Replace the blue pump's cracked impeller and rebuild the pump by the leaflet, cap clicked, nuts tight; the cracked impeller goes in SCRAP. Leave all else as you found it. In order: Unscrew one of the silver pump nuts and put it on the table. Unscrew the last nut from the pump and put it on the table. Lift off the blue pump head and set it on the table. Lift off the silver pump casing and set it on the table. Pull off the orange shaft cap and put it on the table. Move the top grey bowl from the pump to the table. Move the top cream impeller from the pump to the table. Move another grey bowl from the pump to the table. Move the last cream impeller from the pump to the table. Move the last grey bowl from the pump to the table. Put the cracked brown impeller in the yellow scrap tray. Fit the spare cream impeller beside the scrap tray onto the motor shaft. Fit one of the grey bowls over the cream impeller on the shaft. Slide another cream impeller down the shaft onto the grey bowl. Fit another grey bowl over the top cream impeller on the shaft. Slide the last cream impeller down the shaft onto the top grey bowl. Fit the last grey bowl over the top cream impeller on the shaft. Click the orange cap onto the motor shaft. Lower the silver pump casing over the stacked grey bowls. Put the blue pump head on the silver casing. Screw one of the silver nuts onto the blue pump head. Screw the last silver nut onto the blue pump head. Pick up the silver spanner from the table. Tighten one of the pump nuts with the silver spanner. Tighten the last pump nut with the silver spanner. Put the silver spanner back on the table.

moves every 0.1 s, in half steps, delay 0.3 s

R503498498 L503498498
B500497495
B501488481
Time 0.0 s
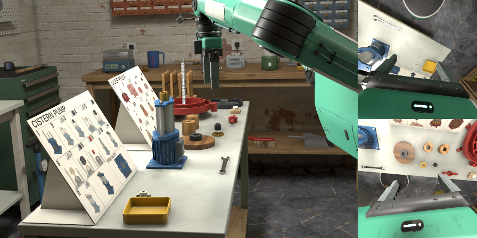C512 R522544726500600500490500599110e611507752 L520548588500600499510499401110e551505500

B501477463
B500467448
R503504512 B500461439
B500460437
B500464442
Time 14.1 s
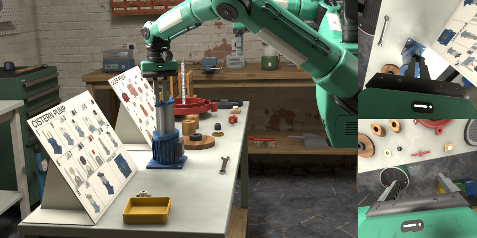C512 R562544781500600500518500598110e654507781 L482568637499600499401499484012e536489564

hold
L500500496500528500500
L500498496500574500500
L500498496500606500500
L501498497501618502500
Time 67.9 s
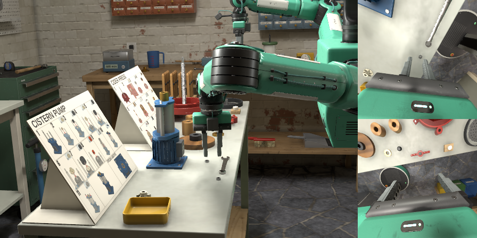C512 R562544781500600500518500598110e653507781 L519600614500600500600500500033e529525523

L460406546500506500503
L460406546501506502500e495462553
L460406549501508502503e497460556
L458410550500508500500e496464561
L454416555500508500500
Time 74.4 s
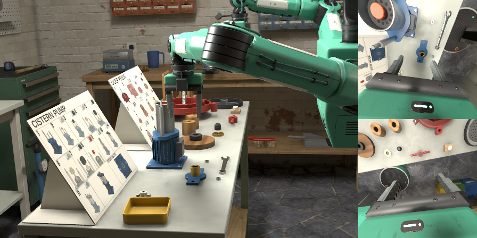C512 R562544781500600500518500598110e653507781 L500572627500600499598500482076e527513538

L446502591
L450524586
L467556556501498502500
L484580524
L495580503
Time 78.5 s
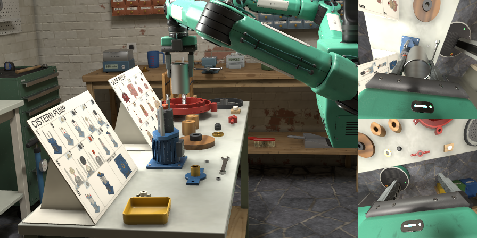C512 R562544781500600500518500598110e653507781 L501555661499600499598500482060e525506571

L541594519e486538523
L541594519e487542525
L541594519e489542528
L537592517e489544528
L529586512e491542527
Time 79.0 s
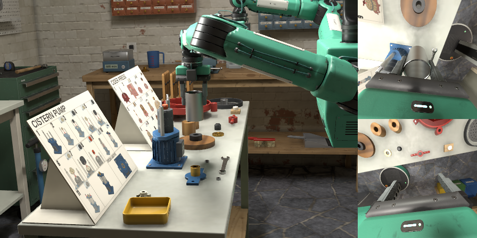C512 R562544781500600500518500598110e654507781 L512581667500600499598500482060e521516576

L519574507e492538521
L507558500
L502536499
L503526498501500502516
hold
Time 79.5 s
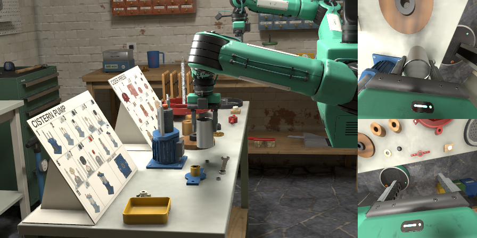C512 R562544781500600500518500598110e653507781 L518605671500600499598500482060e518526581

L502500496
L501498497
hold
hold
hold
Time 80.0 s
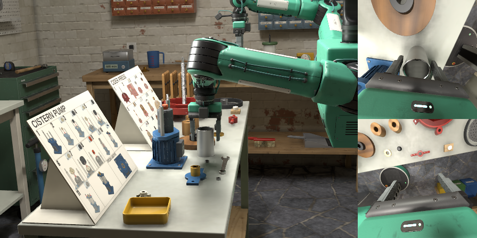C512 R562544781500600500518500598110e653507781 L519610671499600499598501482076e518528582

L502482496
L502462496
L501438497
L501420497502500499493
L493406493
L482400486500500500487
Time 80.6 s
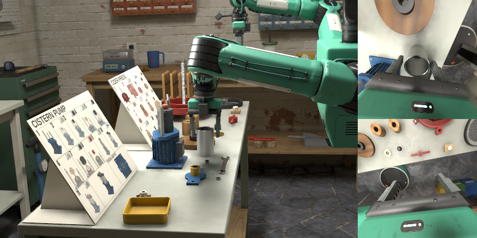C512 R562544781500600500518500598110e653507781 L519603671499600499598501482076e519525581

L471400480e513456483
L464406476500500500488e512462481
L460406473e512466481
L455410469500500500492e512470481
L444424464
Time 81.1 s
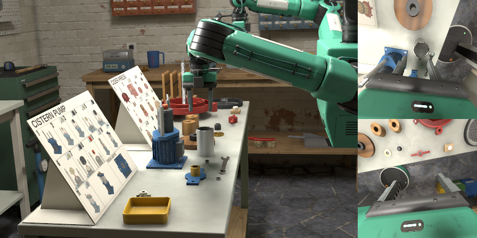C512 R562544781500600500518500598110e653507781 L513578668499600500598501482044e522514575

L430444456
L420470451
L416496449
L430528456
L451550467
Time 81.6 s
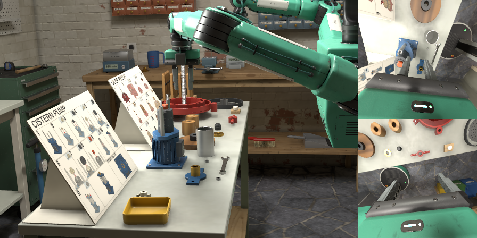C512 R562544781500600500518500598110e653507781 L496561658500600500598500482036e523509568

L475556483
L493548493
L501534497
L503522498500498500500
L503512498
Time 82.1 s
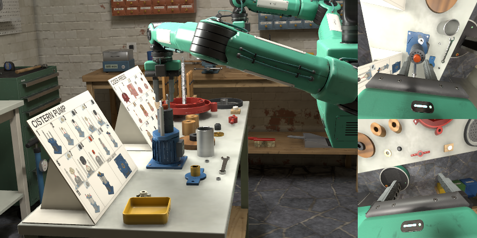C512 R562544781500600500518500598110e653507781 L485572651500600500598500482036e520517564

hold
hold
L502498496500500500464
hold
hold
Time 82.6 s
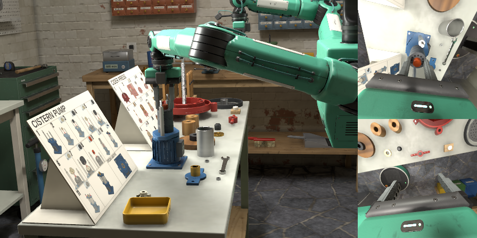C512 R562544781500600500518500598110e653507781 L485575651500600500599500483036e520518564

L503498498
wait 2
L503484498
L503470498
L503448498e508474509
L503444493
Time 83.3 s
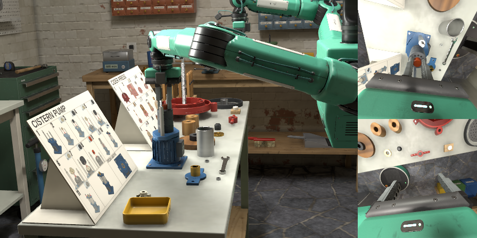C512 R562544781500600500518500598110e653507781 L485575651500600499599500483021e520518564

L500440474
L501448450
L502466421
L504492401500502500500
L503520399
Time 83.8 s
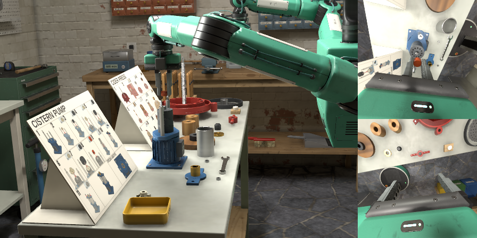C512 R562544781500600500518500598110e653507781 L485561647500600499599500483021e523511561

L503542411e509520421
L503564422e509526431
L503574430
L503582430
L503582430
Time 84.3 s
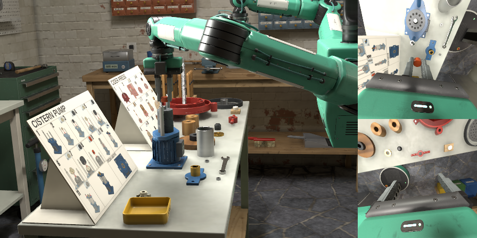C512 R562544781500600500518500598110e653507781 L486568623500600500598500482021e526515538

L502586435
L502588447
L502596458e504540472
L503600470
L502598480
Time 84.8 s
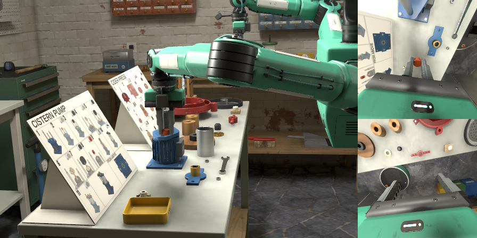C512 R562544781500600500518500598110e653507781 L487591607500600500598500482021e528527524

L502594485
L501580490
L501560494
L502540499
L502522499499500503515
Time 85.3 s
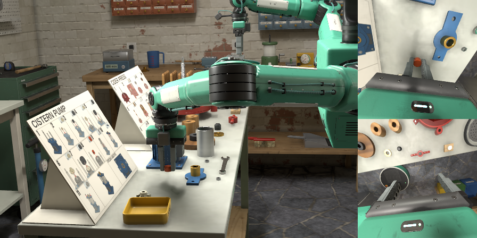C512 R562544781500600500518500598110e653507781 L487616602500600500598499482021e528537521

L502510499
hold
hold
hold
hold
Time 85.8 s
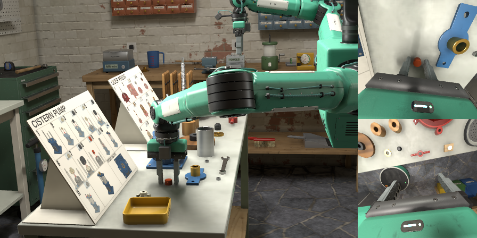C512 R562544781500600500518500598110e653507781 L487622602499600499598500482036e527540521

L501480497e502486499
L502458499502500499508e503476501
L502430503
L503412505500500500515
L502396511
L502392518500500500507
L500390531
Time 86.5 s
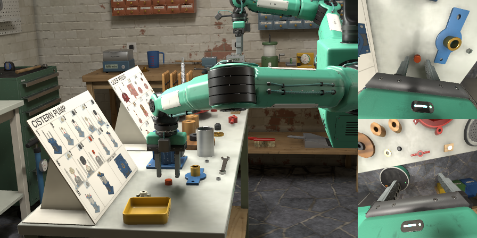C512 R562544781500600500518500598110e653507781 L487612602500600500598500482054e528534521

L500396542e494450539
L502404556e489450554
L501408566e486454565
L501414570e487462570
L499414574e490460575
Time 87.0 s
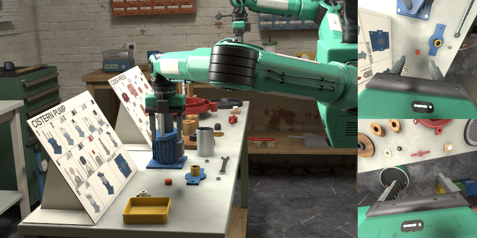C512 R562544781500600500518500598110e653507781 L487584610499600500598501482066e528521528

L500428580
L501444589
L501474599
L500504602
L499544578
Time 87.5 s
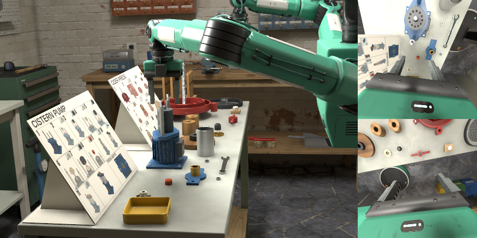C512 R562544781500600500518500598110e653507781 L486563631499600499598500482066e524512548

L499572548502498499500
L500574519e488532522
L501560502
L502542496
L503526498
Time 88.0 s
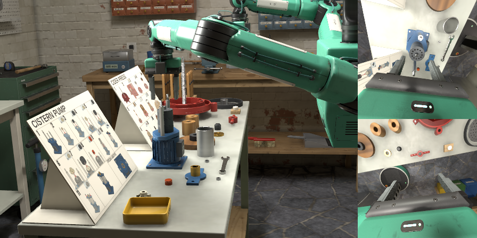C512 R562544781500600500518500598110e653507781 L485572651500600499599499483066e520517565

L502512499
hold
hold
L500498496500500500460
L501498497500500500460
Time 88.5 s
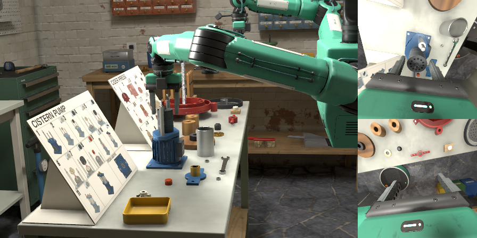C512 R562544781500600500518500598110e654507781 L485580652500600500599500483066e519520564

L502498496500500500460
L503498498501500502490
L501498497501500502490
L501498497500500500490
hold
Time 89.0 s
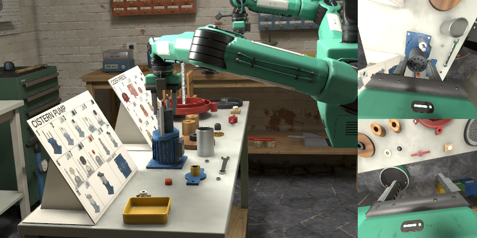C512 R562544781500600500518500598110e653507781 L485580651500600500599500483051e519520564

L503498498
hold
hold
hold
L501480497
L501462497
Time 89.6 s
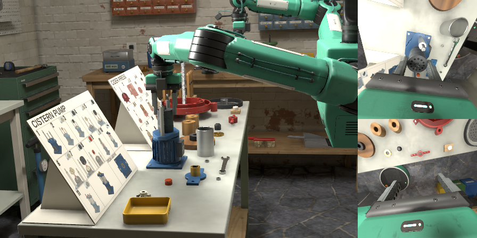C512 R562544781500600500518500598110e653507781 L485580651500600500599500483051e519520564

L503448498
L503440498
L502428496
L501422490500498500500
L494438464500486500500
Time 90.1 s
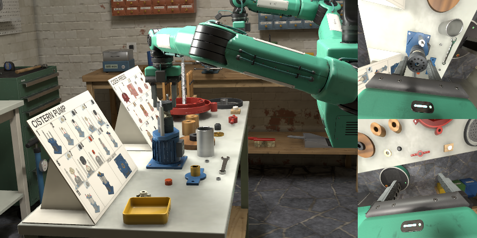C512 R562544781500600500518500598110e653507781 L485571651500600500599500483051e521516564

L487464430500472500500e511480453
L481488410500464500500e511488434
L481504406500464500500
L482532415500466500500
L484560425500468500500
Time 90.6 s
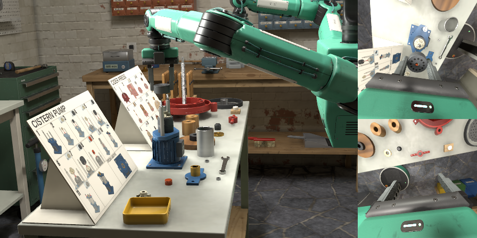C512 R562544781500600500518500598110e653507781 L483558640500600500600500500051e524509555

L489586445500476500500
L494598464500486500500
L496606474498490501500e489542483
L497608476500492500500e490542487
L497606476500492500500
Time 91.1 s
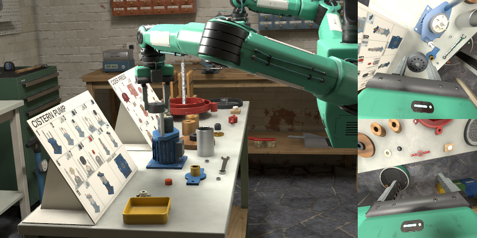C512 R562544781500600500518500598110e653507781 L479575623500600500597500524051e524517541

L497606476500490500500
L496602479501490502500
L497600480501492502500
L500584488
L501564494
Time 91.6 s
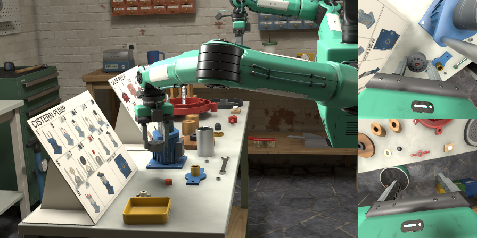C512 R562544781500600500518500598110e653507781 L478604617500600499595500532051e522529537

L501542497
L501526497500500500515
L502510499
L502502499
hold
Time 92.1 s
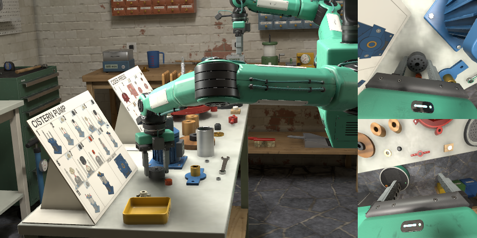C512 R562544781500600500518500598110e654507781 L478620616500600499594500534052e520537537

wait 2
L502482499e501488502
L502462499500500500497e503478501
L503434501500502500500e506466499
L505416504500504500486
L507402515500508500500
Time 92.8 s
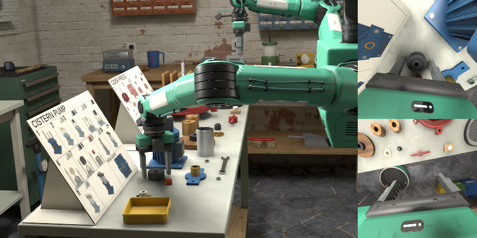C512 R562544781500600500518500598110e653507781 L478618616500600499594501534066e521535537

L509400525500512500488
L509396532500514500500
L511398536500516500495
L512402542500518500500
L514406548500522500500e502458548
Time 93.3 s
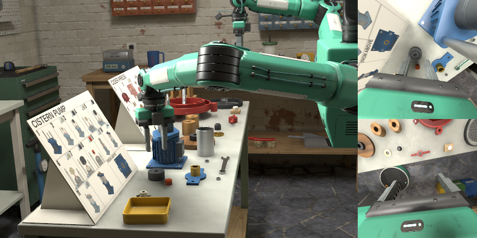C512 R562544781500600500518500598110e653507781 L479595620499600499596501527037e522524539

L516412559500526500500e501460558
L519422568500530500500e499468567
L523446578499532498500e496482573
L521470579500534500500e494494577
L517510565502528499500e492510562
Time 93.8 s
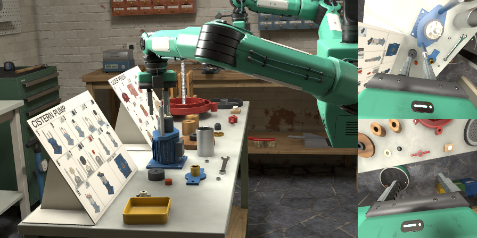C512 R562544781500600500518500598110e653507781 L481571634499600499600501508032e523514552

L511542545502520499500
L507556522500510500500
L503550505501504502500
L502536499
L502524496
